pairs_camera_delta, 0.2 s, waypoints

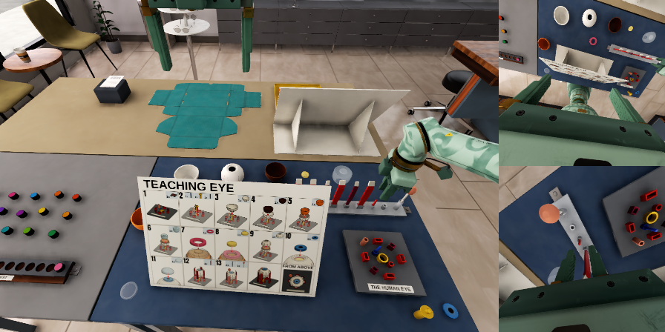R 394 75 681, 1 67 74, -29 71 -64, 26. L -66 -158 353, 0 68 74, 100 2 -2, 110. Base. Camera 659, 0 -67 -74

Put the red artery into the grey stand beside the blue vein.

R: position x=+2 y=+4 z=+9 rotation rx=+0.4 ry=+0.1 rz=-0.3 | L: position x=+0 y=+0 z=-1
